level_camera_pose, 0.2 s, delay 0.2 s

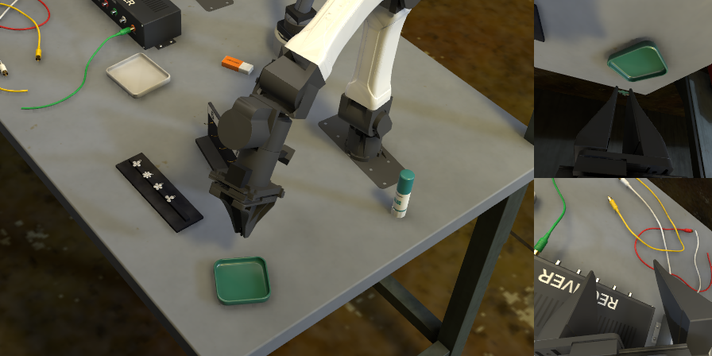R -298 1023 1542, -56 69 -47, -83 -48 28, 75. L 18 1055 898, -31 83 -47, 81 -4 -59, 14. Camera 1985, 4 72 69, 100 -5 0
R426756635444569453417452528075 L505764475469583453581496441014

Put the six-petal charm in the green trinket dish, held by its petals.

L506768470470581449583495444013
